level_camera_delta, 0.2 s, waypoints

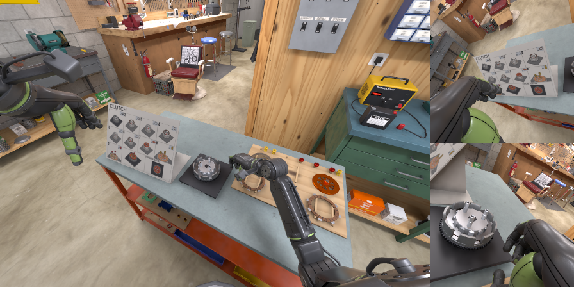R 78 564 435, -29 95 11, -37 -22 90, 16, tips 17 25 107, 17 69 108, 7 43 75, -10 40 66, -21 39 60. L -277 230 265, 1 100 0, 22 0 -97, 96, tips 15 12 123, 21 -106 124, 4 -106 125, -13 -107 122, -28 -104 102. Base. Camera 657, 0 67 74, 100 0 0

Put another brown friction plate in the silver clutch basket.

R517507492494517498500t500500500i500500500m500500500r500500500l500500500 L500500500 B500500500
